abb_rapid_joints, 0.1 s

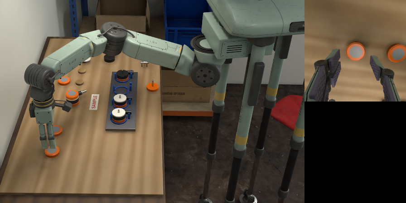R joints 21 106 -90 72 -74 95 -124, 811 168 886, 0 0 -100, -9 -100 0, 58. Torso joints 574. Base. Camera 718 1360 1932, -17 -77 -61, -98 19 2
MoveAbsJ [21.0,106.3,-90.4,71.8,-74.2,94.6,-123.6], vmax, fine, tool0;
g_MoveTo 57.5;
Set_torso [574.2];
Set_base [0.0,0.0,0.0];

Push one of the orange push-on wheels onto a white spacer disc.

MoveAbsJ [21.2,106.0,-90.6,72.2,-74.4,94.3,-123.5], vmax, fine, tool0;
Set_base [-0.2,0.0,0.0];
